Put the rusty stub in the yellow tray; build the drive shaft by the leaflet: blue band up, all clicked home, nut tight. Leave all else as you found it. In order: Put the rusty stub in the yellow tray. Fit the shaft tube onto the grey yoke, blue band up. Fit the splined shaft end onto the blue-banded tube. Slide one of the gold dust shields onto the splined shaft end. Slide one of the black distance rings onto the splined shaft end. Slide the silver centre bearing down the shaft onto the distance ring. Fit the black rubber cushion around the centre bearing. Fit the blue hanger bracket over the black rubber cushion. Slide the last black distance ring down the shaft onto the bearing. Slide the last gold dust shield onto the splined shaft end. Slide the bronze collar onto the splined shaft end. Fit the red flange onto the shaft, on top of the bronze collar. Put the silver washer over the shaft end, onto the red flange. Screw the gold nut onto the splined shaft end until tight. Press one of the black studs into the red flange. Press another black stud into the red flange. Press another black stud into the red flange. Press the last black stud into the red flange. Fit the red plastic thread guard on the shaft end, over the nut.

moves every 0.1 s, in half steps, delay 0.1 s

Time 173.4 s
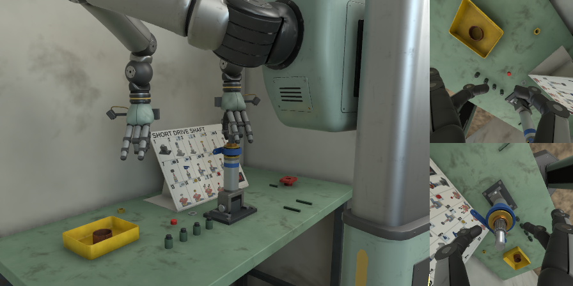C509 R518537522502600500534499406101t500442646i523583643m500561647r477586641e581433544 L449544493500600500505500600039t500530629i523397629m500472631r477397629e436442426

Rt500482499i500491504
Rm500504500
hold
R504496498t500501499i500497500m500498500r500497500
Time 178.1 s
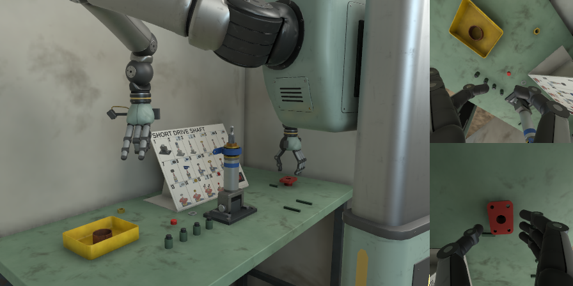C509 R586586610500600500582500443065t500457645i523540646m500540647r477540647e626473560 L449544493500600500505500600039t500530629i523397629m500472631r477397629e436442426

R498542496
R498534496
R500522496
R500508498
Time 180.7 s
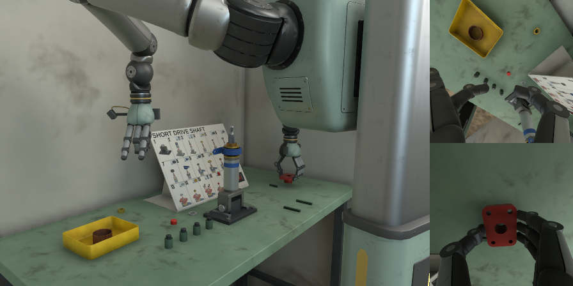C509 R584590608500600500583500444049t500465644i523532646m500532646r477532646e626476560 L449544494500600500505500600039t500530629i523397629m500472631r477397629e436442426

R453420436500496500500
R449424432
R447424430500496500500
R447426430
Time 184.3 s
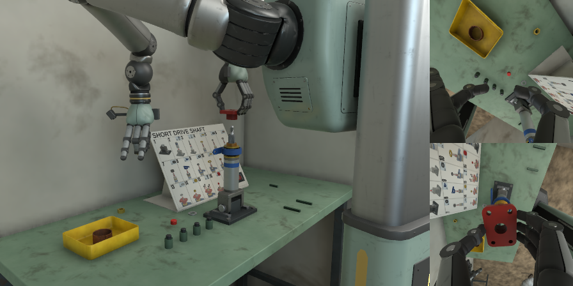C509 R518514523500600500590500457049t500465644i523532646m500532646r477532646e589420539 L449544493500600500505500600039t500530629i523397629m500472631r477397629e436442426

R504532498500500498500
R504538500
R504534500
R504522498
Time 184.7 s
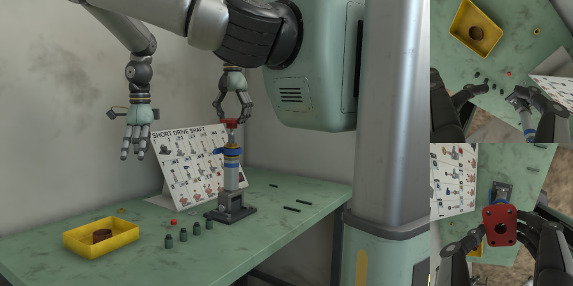C509 R518523523502600500590499457049t500465644i523532646m500532646r477532646e586424540 L449544493500600500505500600039t500530629i523397629m500472631r477397629e436442426

R502508498
hold
hold
R504496498
hold
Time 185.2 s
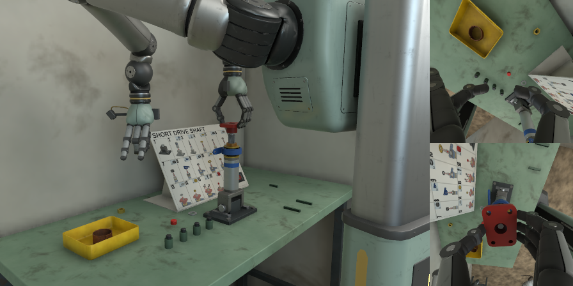C509 R518525523501600500590499457049t500465644i523532646m500532646r477532646e585426541 L449544493500600500505500600039t500530629i523397629m500472631r477397629e436442426

R504500498
R502506498
R502506500
R502502500
R504500498
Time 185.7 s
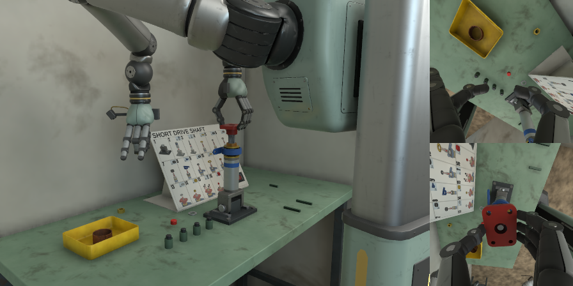C509 R518526523501600500590499457049t500465644i523532646m500532646r477532646e584426541 L449544493500600500505500600039t500530629i523397629m500472631r477397629e436442426

R504502498
R504504500
R504508500
R504516498
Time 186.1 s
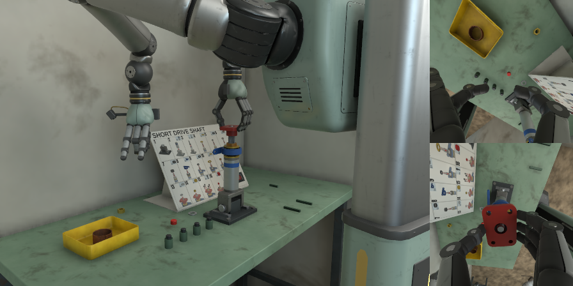C509 R518528523501600500590499457049t500465644i523532646m500532646r477532646e584427542 L449544493500600500505500600039t500530629i523397629m500472631r477397629e436442426

R504522498
R502520498
R502514498
hold
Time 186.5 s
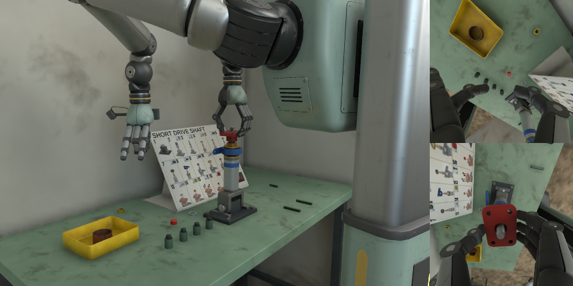C509 R518533523501600500590499457049t500465644i523532646m500532646r477532646e582430543 L449544493500600500505500600039t500530629i523397629m500472631r477397629e436442426

R504498500
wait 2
R502498498t500526493i500485497m500486497r500485497
Rt500509498i500495499m500495499r500495499
Rt500499500i500501500m500501500r500501500
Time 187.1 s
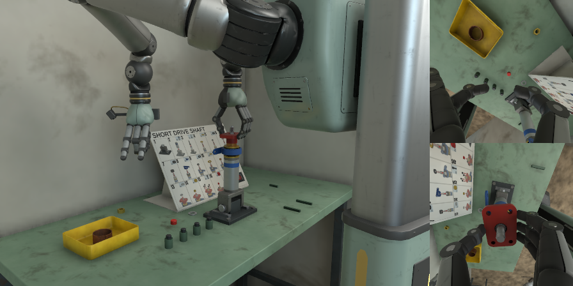C509 R518533523501600500590499457051t500464644i523533646m500533646r477533647e582431543 L449544493500600500505500600039t500530629i523397629m500472631r477397629e436442426

hold
Ri500501500m500501500r500501500
Rt500499500m500501500r500501500
R504500500t500498500i500503500m500503500r500503500
hold
R504496498t500498500i500502500m500502500 L504500500
R504484498t500497500i500504500m500504500r500504500e501486492 L512508507
R502466500 L523522516e500520530
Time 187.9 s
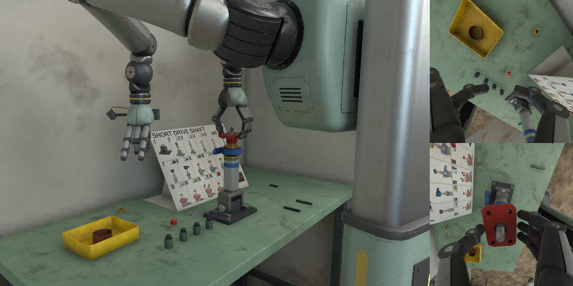C509 R518533523501600500590499457058t500461644i523537646m500537646r477536647e582431543 L449544494500600500505500600039t500530629i523397629m500472631r477397629e436442426

R504446500 L538542529e500536548
R508432503 L549558540
R523440512 L557568548
R542462525 L560570551
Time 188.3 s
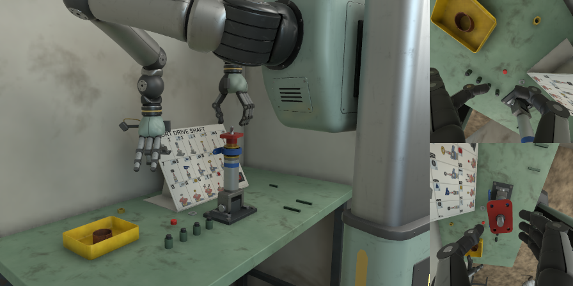C509 R518521523501600500590499457063t500459644i523539646m500539646r477539647e586424540 L458555501500600500505500600039t500530629i523397629m500472631r477397629e437448436

R563486541 L562570551
R578504552 L562572551
R586516556 L561574549
R586520556e583514522 L559572548
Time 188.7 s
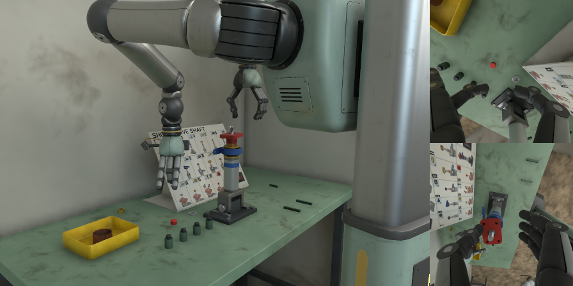C509 R532519533501600500590499457063t500459644i523540646m500540646r477539647e600422544 L471571512500600500505500600039t500530629i523397629m500472631r477397629e442458453

R586524556502500500500e583516518 L557570546
R584524554e581520516 L551560542502498502500
R586524556e579524512 L538546531
R584524556500500500500e578526508 L525530520
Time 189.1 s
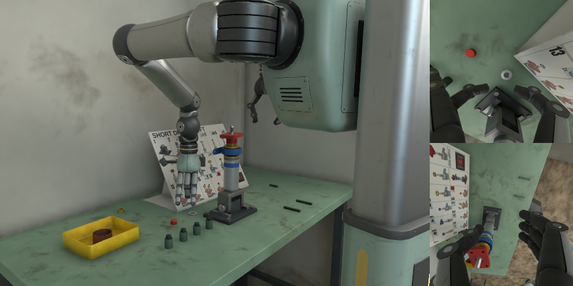C509 R551525545500600500590500457063t500459644i523540646m500540646r477539647e619426548 L483586522500600500504500600039t500530629i523397629m500472631r477397629e452470468

R584524554e578528504 L511514509
R580522552e570528499
R577522550e564528497
R569520545e556528496
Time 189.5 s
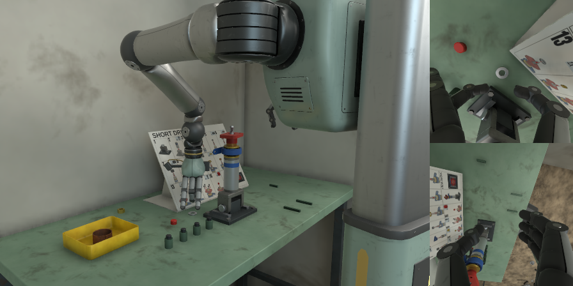C509 R569530557500600499590500457063t500459644i523540646m500540646r477539647e637432548 L485589524499600500504500600039t500530629i523397629m500472631r477397629e455473471

R554514534e540520495
R533508518e520510497
R514502507
hold
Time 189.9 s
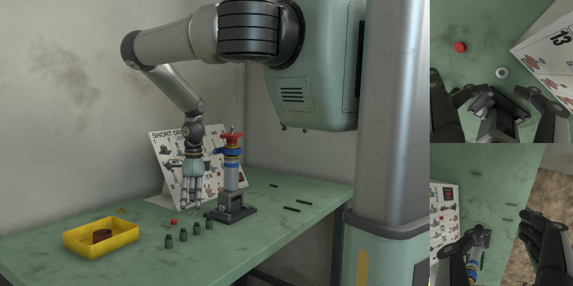C509 R580533564500600499590500457063t500459644i523540646m500540646r477539647e647437547 L485589524499600500504500600039t500530629i523397629m500472631r477397629e455473471

hold
hold
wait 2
R498498496
R496496496 L498496498
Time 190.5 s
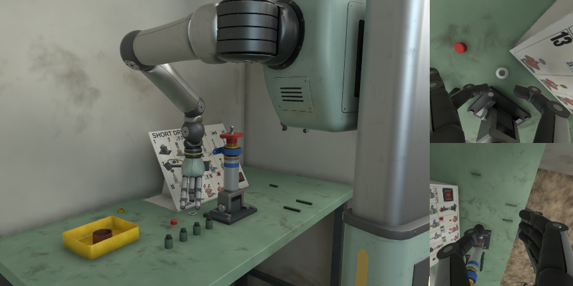C509 R580534564500600500590500457063t500459644i523540646m500540646r477539647e647437547 L485589524499600500504500600039t500530629i523397629m500472631r477397629e455473471

hold
R498498496
hold
hold
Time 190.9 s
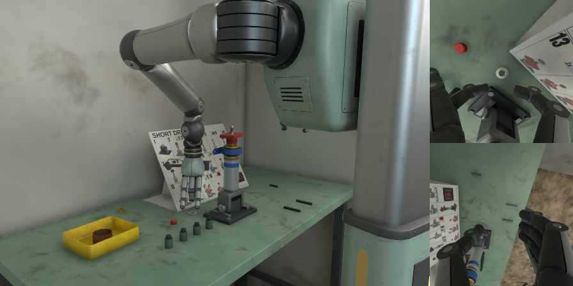C509 R579533564500600500590500457063t500459644i523540646m500540646r477539647e647437547 L485589524499600500504500600039t500530629i523397629m500472631r477397629e455473471

L498514496
L496532498
L496546498
L496550498500500498500
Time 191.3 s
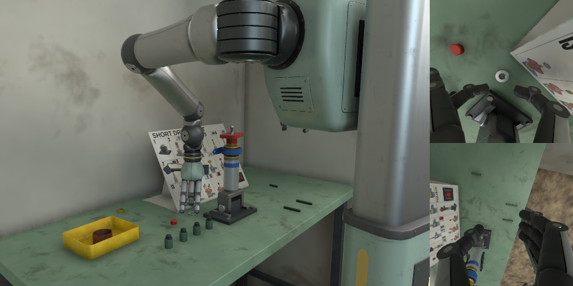C509 R579533564500600500590500457063t500459644i523540646m500540646r477539647e647437547 L484593524499600500504500600039t500530629i523397629m500472631r477397629e455475472

L498542498
L498528496
L500512496
hold
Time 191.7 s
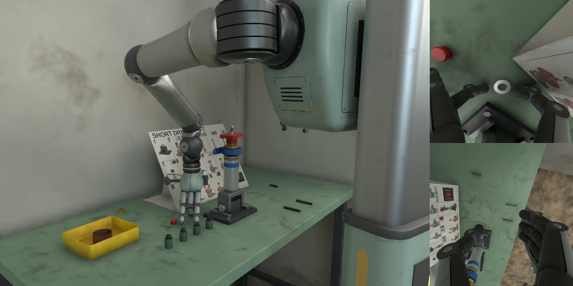C509 R579533564500600500590500457063t500459644i523540646m500540646r477539647e647437547 L484602524500600500504500600039t500530629i523397629m500472631r477397629e457482473

hold
Lt500498500m500502500
Lt500494500m500505500
hold
Lm500505500
Lm500505500
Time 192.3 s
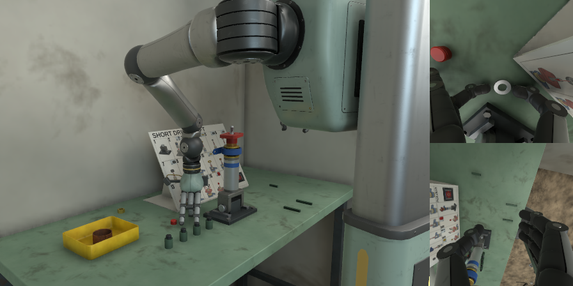C509 R579533564500600500590500457063t500459644i523540646m500540646r477539647e647437547 L484602524500600500504500600032t500526629i523397629m500476631r477397629e457482472

Lt500498500m500505500
Lt500498500m500504500
Lt500497500
Lt500496500
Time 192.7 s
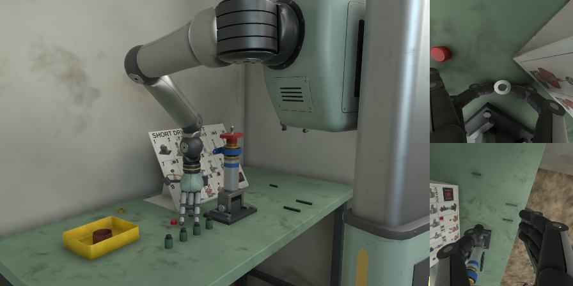C509 R579533564500600500590500457063t500459644i523540646m500540646r477539647e647437547 L484602524500600500504500600025t500524629i523397629m500481631r477397629e457482472

Lt500500499m500503499
Lt500498498i500503502m500506497r500503502
Li500505504r500505504
Lt500496498i500506505m500507497r500506505
Li500506505m500508497r500506505
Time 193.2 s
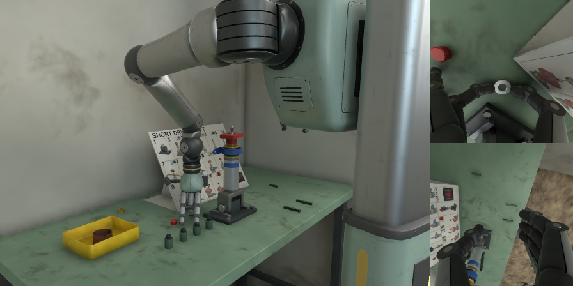C509 R579533564500600500590500457063t500459644i523540646m500540646r477539647e647437547 L484602524500600500504500600023t500523629i523401632m500482631r477401632e457482472

Lt500495498i500506505r500506505
Li500506505r500506505
Li500506505m500508496r500507505
L500498500
L500488500i500507505r500506504
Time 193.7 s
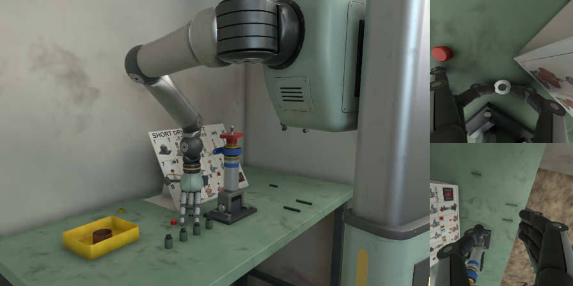C509 R579533564500600500590500457063t500459644i523540646m500540646r477539647e647437547 L484602524500600499504501600023t500523629i523404635m500482631r477405636e457482473

L500474500502498500500r500507504
L500448498502492500500r500507504e490462495
L502424498500488500500i500502501r500506504e489448491
L502404498500484500500i500502501r500507504
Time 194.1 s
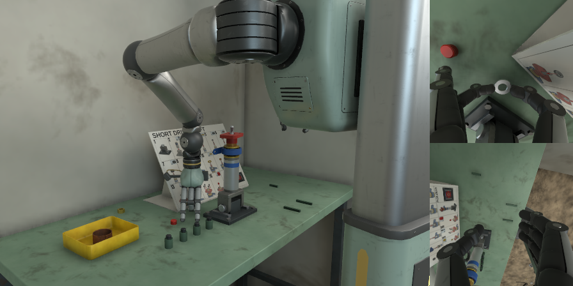C509 R579533564500600500590500457063t500459644i523540646m500540646r477539647e647437547 L484593524500600500500500600023t500523629i523411640m500482631r477414641e455474471

L506398496500480500500
L508390499500480500500i500504502r500502501
L512394497498480500500r500501500
L514396499498480500500
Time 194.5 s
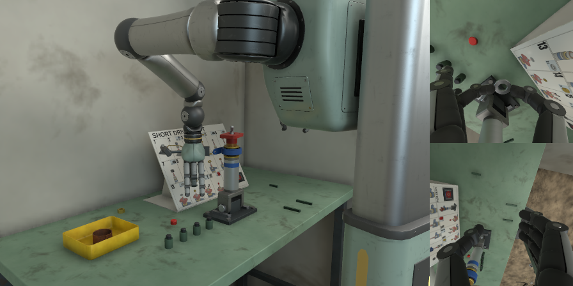C509 R579533564500600500590500457063t500459644i523540646m500540646r477539647e647437547 L486571524500600500486500599023t500523629i523414641m500482631r477419644e452461467

L520398499500482500500i500504502r500501500
L526396498500480500500i500504502r500502501e512436495
L530396498500480500500e524420498
L536398499498480500500i500503501r500503501e530424500
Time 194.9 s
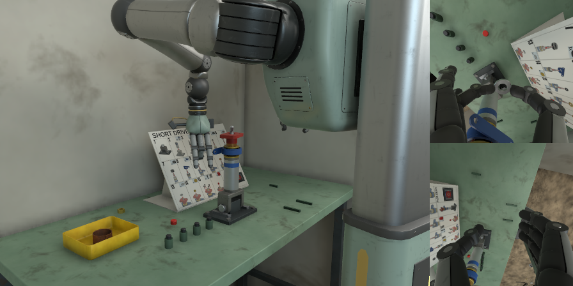C509 R579533564500600500590500457063t500459644i523540646m500540646r477539647e647437547 L490551524500600501473499596023t500523629i523418643m500482631r477420644e452452466

L542402497498480500500e536424501
L546406497500480500500i500503501e538428499
L550408498500480500500e546426497
L554422496498482500500e546440501
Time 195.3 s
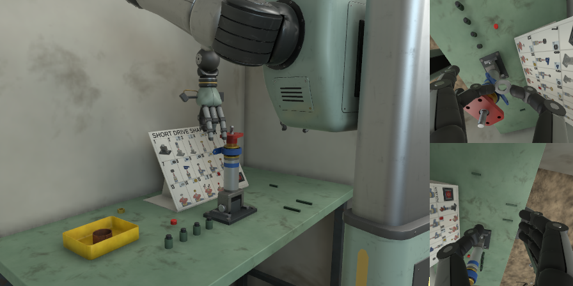C509 R579533564500600500590500457063t500459644i523540646m500540646r477539647e647437547 L500527524500600501456499590023t500523629i523421645m500482631r477423645e462430464

L558440498500484500500e546454505
L560470498500486500500e545468513
L554500498500488500500e534490523
L536518499500492498500
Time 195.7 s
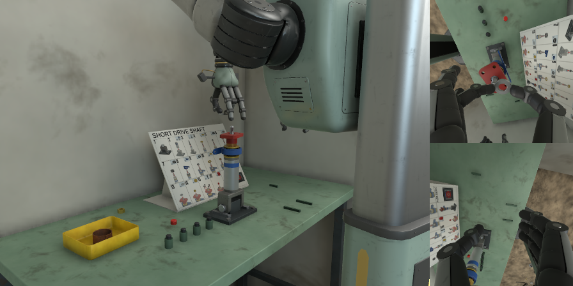C509 R579533564500600500590500457063t500459644i523540646m500540646r477539647e647437547 L512517524499600500447499585023t500523629i523422645m500482631r477423645e469423465

L516524497500494498500
L504516496
L500504496
hold
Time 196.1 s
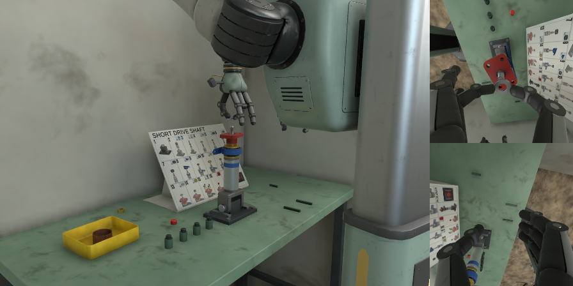C509 R579534564500600500590500457063t500459644i523540646m500540646r477539647e647437547 L517521524500600500443500582023t500523629i523422645m500482631r477423645e471425468

hold
L500506494
L501516492502500498500
L501520492504500498500
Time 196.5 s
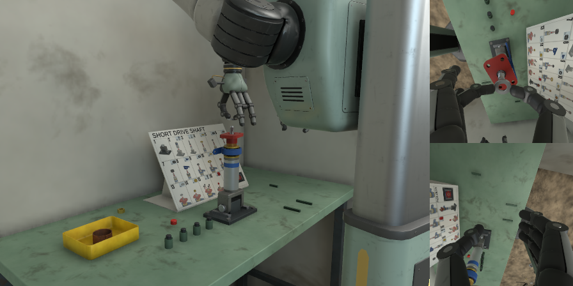C509 R579533564500600500590500457063t500459644i523540646m500540646r477539647e647437547 L517522524500600500443500582023t500523629i523422645m500482631r477423645e471425469

L500516494
L500508496
hold
hold
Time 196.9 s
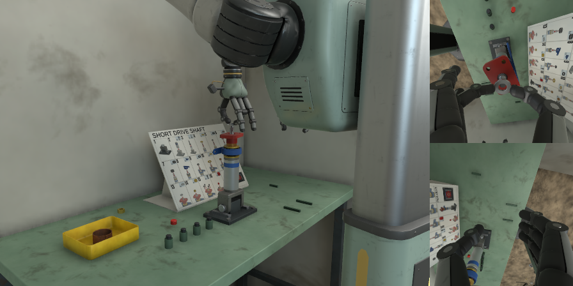C509 R579533564500600500590500457063t500459644i523540646m500540646r477539647e647437547 L517525523501600502443499582023t500523629i523422645m500482631r477423645e470428469

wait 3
L498500496
hold
L498498496
L498498496
hold
hold
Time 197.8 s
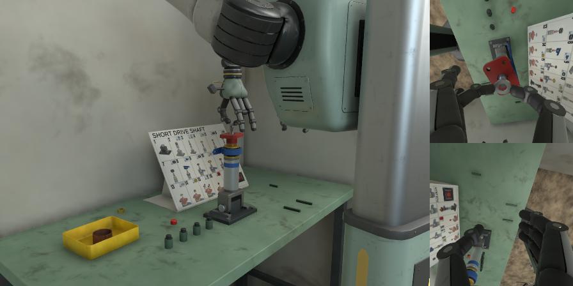C509 R579533564500600500590500457063t500459644i523540646m500540646r477539647e647437547 L517526523501600502443499582023t500523629i523422645m500482631r477423645e469428469

L498504498
L498508498
L500506498
hold
L500500496
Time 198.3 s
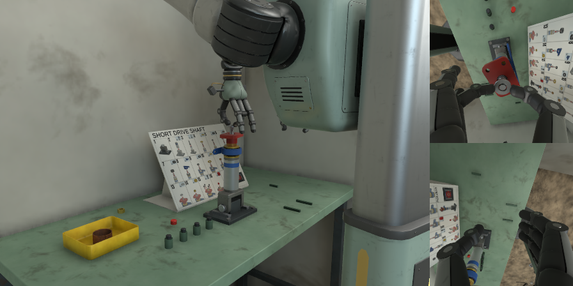C509 R579533564500600500590500457063t500459644i523540646m500540646r477539647e647437547 L517527523501600502443499582023t500523629i523422645m500482631r477423645e469428469

L498500496
L498500496
L500500498
L500500496
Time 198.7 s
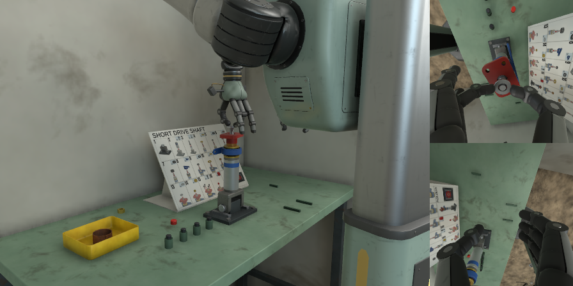C509 R579533564500600500590500457063t500459644i523540646m500540646r477539647e647437547 L517527523501600502443499582023t500523629i523422645m500482631r477423645e469429469

L498500496
L498500496
L500500498
L500500496
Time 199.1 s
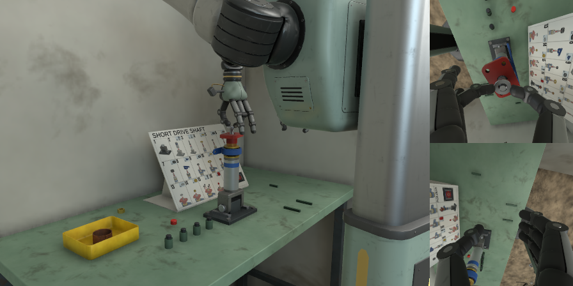C509 R579533564500600500590500457063t500459644i523540646m500540646r477539647e647437547 L517528523501600502443499582023t500523630i523422645m500482631r477423645e469429469

L500502496
L498508496
L498514496
L500518496
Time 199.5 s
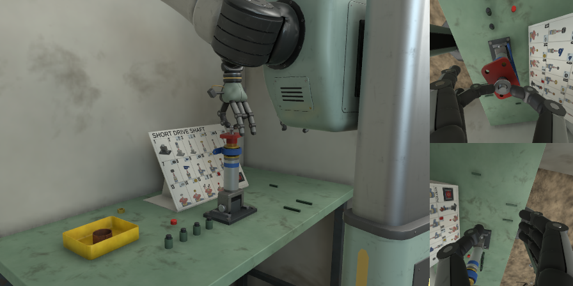C509 R579533564500600500590500457063t500459644i523540646m500540646r477539647e647437547 L517529523501600502443499582023t500523630i523422645m500482631r477423645e469429470

L500520496
L498512496
hold
L500500496
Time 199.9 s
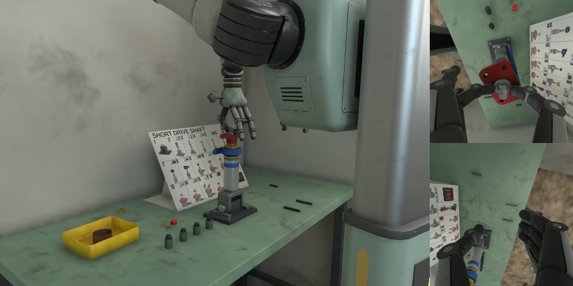C509 R579533564500600500590500457063t500459644i523540646m500540646r477539647e647437547 L517532523501600502443499582023t500523630i523422645m500482631r477423645e469432471

hold
Lt500496498m500506498
Lt500499499m500502499
Lt500501500m500499500
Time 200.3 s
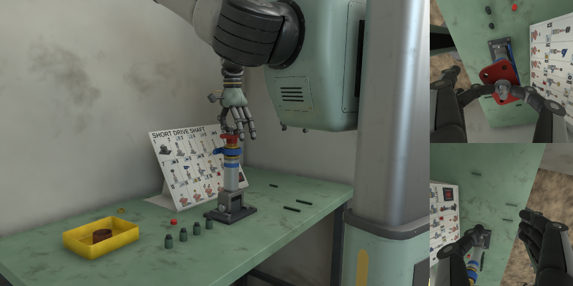C509 R579533564500600500590500457063t500459644i523540646m500540646r477539647e647437547 L517533523501600502443499582023t500523630i523422645m500483631r477423645e469432471

hold
Lt500501500m500498500
Lt500502500m500498500
L498498498t500504500i500498499m500496500r500498499
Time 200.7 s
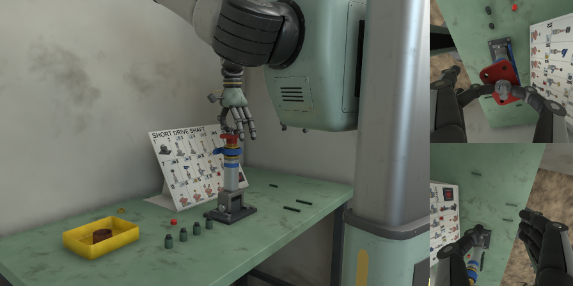C509 R579533564500600500590500457063t500459644i523540646m500540646r477539647e647437547 L517533523501600502443499582025t500524629i523422645m500481631r477423645e469432471

Li500488494m500494500r500488494
Lt500502500i500486492m500495500r500483491
Li500486492
Lt500499500i500487491r500487491
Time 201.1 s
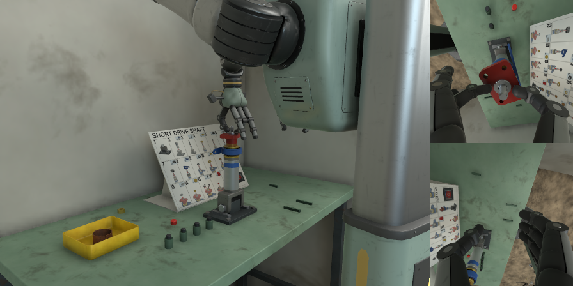C509 R579533564500600500590500457063t500459644i523540646m500540646r477539647e647437547 L517533523501600502443499582033t500527629i523411639m500476631r477410639e469432471

Li500489492r500491493
L500496496t500500499i500492493m500499500r500492493
L500488496t500502500m500497500
L500478498
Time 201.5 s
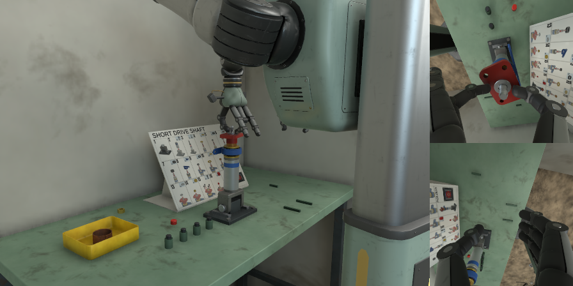C509 R579533564500600500590500457063t500459644i523540646m500540646r477539647e647437547 L517532523501600502443499582034t500527629i523400631m500475631r477400631e469432471

L500474498i500498499m500498500
L498476496
L498484496
hold
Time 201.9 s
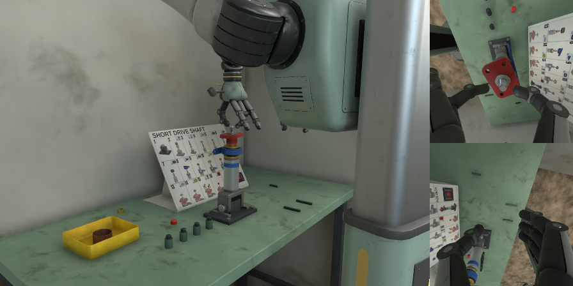C509 R579533564500600500590500457063t500459644i523540646m500540646r477539647e647437547 L517527523501600502443499582038t500528629i523397629m500473631r477398629e469429470

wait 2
Lt500502502m500498502
Lt500511511m500488510
Lt500526516m500471516
Lt500538515m500464514
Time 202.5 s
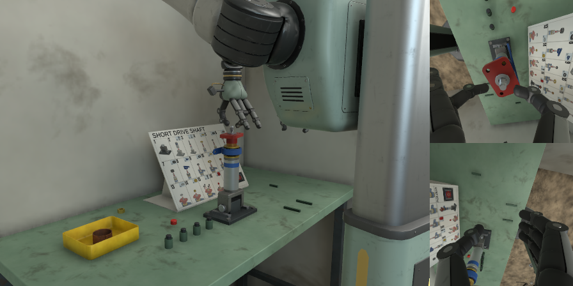C509 R579533564500600500590500457063t500459644i523540646m500540646r477539647e647437547 L517527523501600502443499582043t500531632i523397629m500470634r477398629e469429469

Lt500537507m500469507
Lt500525501m500479500
Lt500514498m500489499
hold
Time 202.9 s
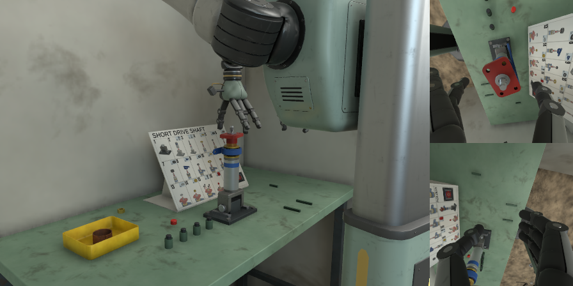C509 R579533564500600500590500457063t500459644i523540646m500540646r477539647e647437547 L517527523501600502443499582121t500570646i523397629m500431647r477398629e469429469

hold
L500486498t500496500m500505500e506490496
L498472498t500492500m500509500e507482490
L490460497500498500500t500490500m500511500e501480486
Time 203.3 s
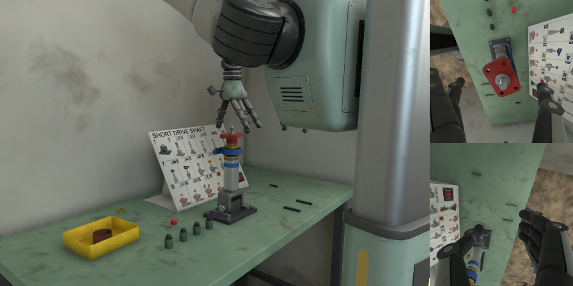C509 R579534564500600500590500457063t500459644i523540646m500540646r477539647e647437547 L517526523501600502443499582126t500575645i523397629m500427647r477398629e469428469

L476456498500494500500t500490499m500511499e493480479
L450464498500492500500t500491500m500511500
L424480498500490500500t500492500m500511500
L406494499500488500500t500493500m500511500
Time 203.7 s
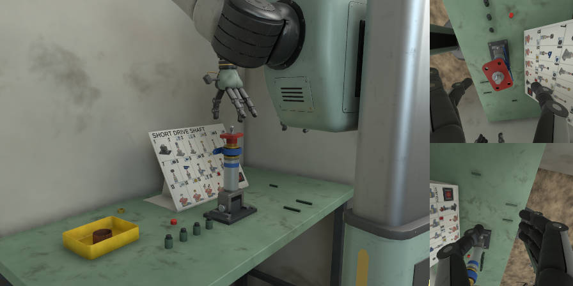C509 R579533564500600500590500457063t500459644i523540646m500540646r477539647e647437547 L509517524501600502439499579102t500562645i523397629m500442647r477398629e465424462

L402508501500486500500t500494499m500511500
L404524501500486500500t500493499m500512500
L410538499500486500500t500493499m500512500
L416550500500486500500t500492500m500512500e473530492
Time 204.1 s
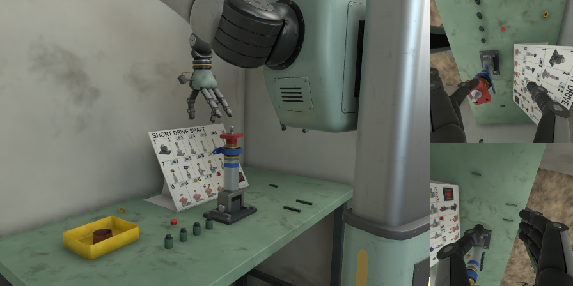C509 R579533564500600500590500457063t500459644i523540646m500540646r477539647e647437547 L488521524501600502432499573081t500555645i523397629m500456647r477398629e457428456

L420560498500488500500t500491500m500511500
L428566499500488502500t500490500m500505500
L430570499500486502500t500490500m500504500
L432574499500486500500t500491500
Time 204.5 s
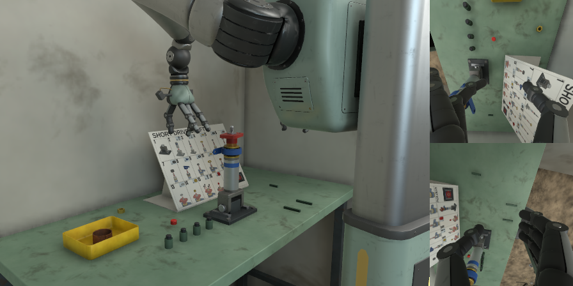C509 R579533564500600500590500457063t500459644i523540646m500540646r477539647e647437547 L473532525501600501426500567063t500547645i523397629m500466647r477398629e452434456

L432574499500486500500t500491500
L432572499502486502500t500499500m500503500e479560507
L432572499502488502500t500496500i500502502m500508499r500503503e481564507
L434572499500488500500t500498500i500500499m500501500r500499500e487560509
